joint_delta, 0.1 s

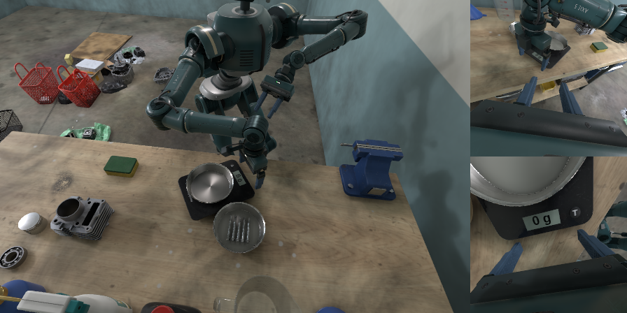R joints 72 58 -67 96 -98 98 -41, 477 -325 27, 0 1 -100, -97 24 1, 110. L joints 107 13 -101 115 -121 29 -127, 367 -180 149, 22 -81 -55, -96 -27 1, 45. Torso joints 345. Camera 777 -659 664, -47 41 -78, 62 78 4

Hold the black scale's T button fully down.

R489505497500494487495500 L500500500500499500500500
